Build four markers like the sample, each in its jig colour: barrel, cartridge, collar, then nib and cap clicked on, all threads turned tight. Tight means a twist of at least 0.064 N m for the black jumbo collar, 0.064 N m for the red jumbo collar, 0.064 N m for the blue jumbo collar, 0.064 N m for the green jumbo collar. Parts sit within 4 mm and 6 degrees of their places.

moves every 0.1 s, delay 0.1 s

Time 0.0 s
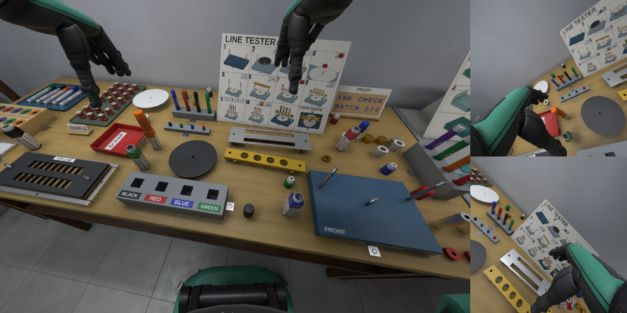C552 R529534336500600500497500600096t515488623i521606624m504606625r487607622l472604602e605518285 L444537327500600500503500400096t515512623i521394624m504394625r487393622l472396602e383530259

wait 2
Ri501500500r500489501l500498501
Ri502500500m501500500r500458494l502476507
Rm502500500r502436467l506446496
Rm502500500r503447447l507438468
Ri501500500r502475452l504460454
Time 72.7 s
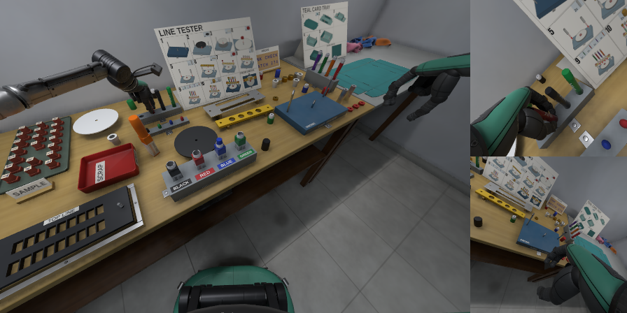C551 R606555338500600500477500597047t515516625i524577625m506578625r491541566l479539560e632529236 L420593388500600500529500404012t515467625i523441626m507440626r490460566l479461559e402535282

Lt501492497i499504498m499504498r500500498l500500499
Lt501487495i499505497m499505497r500500497l501500497
Lt501486495i499506497m499506497
Li499507498m500507497r500500497
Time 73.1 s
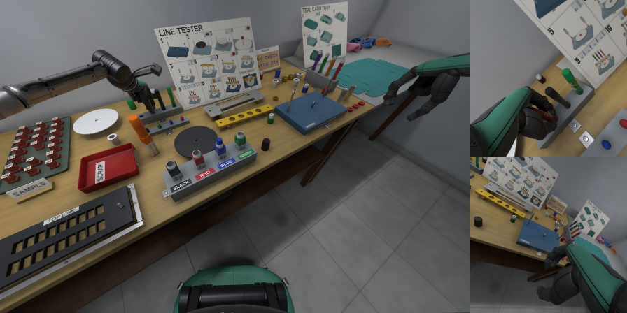C551 R606555338500600500477500597047t515516625i524577625m506578625r491541566l479539560e632529236 L420593388500600500529500404008t515465624i524443625m506441625r490460565l479461558e402535282

L500495500r500500497l501500498
L500488500l500500498e499492499
L500481500r500500497l500500498
L500477499l500500498
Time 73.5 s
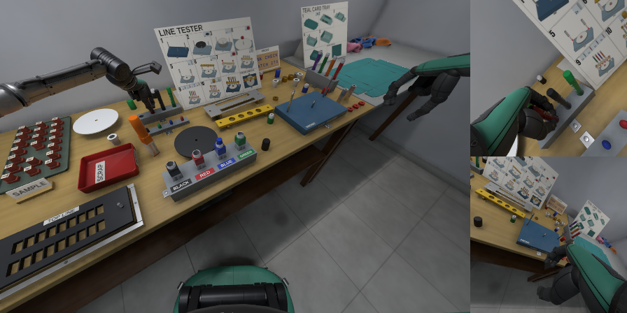C551 R606555337500600500477500597047t515516625i524577625m506578625r491541566l479539560e632529235 L420591388500600500529500404007t516464624i524444626m506441625r491460561l479461555e402534282

L501474497r499500497l500499498
L504470495
L511468488
L520470477r500499498l500499499
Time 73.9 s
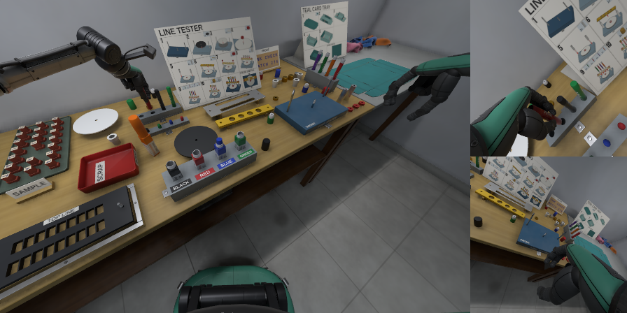C551 R606555337500600500477500597047t515516625i524577625m506578625r491541566l479539560e632529236 L420579387500600500529500404007t516464624i524444626m506441625r490460558l479460553e401529281

L527475468e486487486
L531481463e487488486
L533488461499500500500r500498499l500499499e490492489
L533493461e492496491
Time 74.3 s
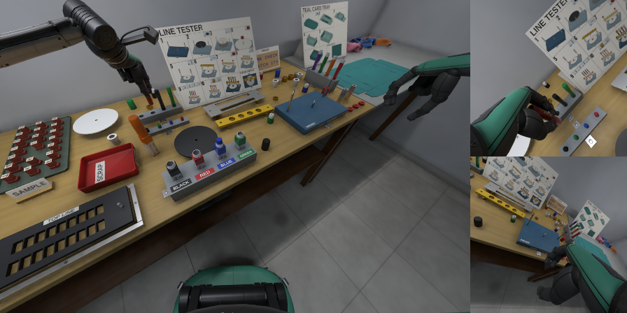C551 R606555337500600500477500597047t515516625i524577625m506578625r491541566l479539560e632529236 L431569375500600501529501404007t516464624i524444626m506441625r490459557l478459552e395524275

L534496461e494498493
L534495461e496497495
L534496460e498496497
L534497459e500495499
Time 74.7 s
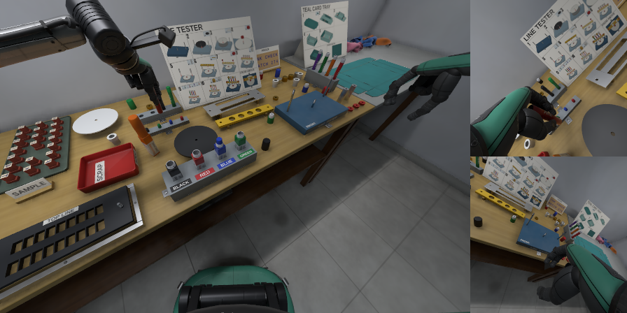C552 R606555337500600500477500597047t515516625i524577625m506578625r491541566l479539560e632529235 L446565358500600501529501404007t516464624i524444626m506441625r490458556l478458551e392523272

L534497460499500500500e503494502
L534498460e507494506
L535497461
L535497461
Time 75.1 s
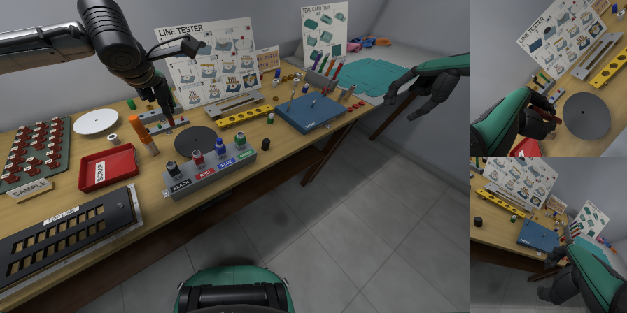C551 R606555337500600500477500597047t515516625i524577625m506578625r491541566l479539560e632529236 L458565343500600501529501404007t516464624i524444626m506441625r490458556l478458551e393521272

L533497462
L530499465
L523501473
L514505483e510495507
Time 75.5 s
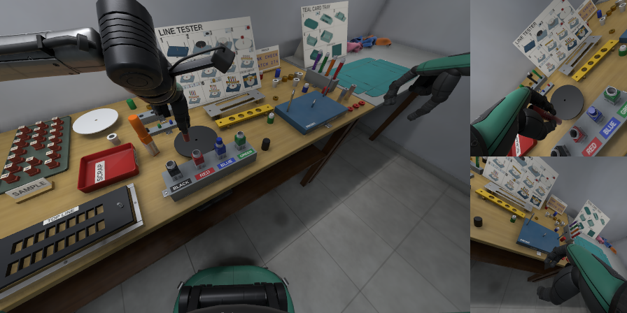C552 R606555337500600500477500597047t515516625i524577625m506578625r491541566l479539560e632529236 L474563324500600501529501404007t516464624i524444626m506441625r490458556l478458551e398518277

L507506491e504497503
L504504496
hold
hold
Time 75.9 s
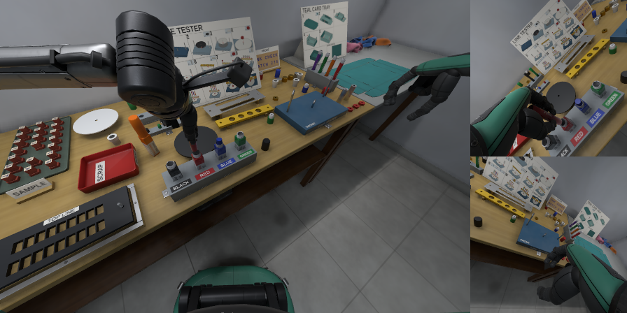C551 R606555338500600500477500597047t515516625i524577625m506578625r491541566l479539560e632529236 L478565319500600500529500404007t516464624i524444626m506441625r490458556l478458551e401518279

hold
L500500500
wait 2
L500502499501500500500
L500503499502500500500i498507497m500508496r500499500
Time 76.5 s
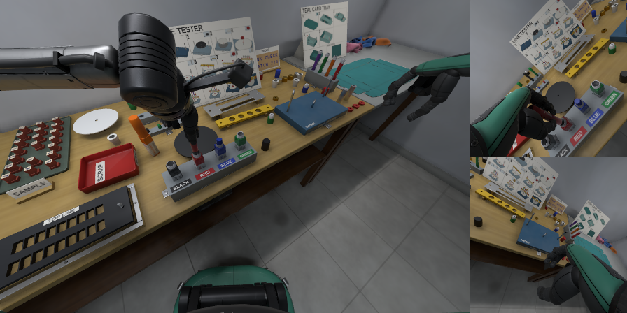C551 R606555338500600500477500597047t515516625i524577625m506578625r491541566l479539560e632529236 L479566319500600500529500404007t516464624i524444626m506441625r490458556l478458551e401518280

L499504499502500499500
L499504500
L500504500501500500500
L500503500
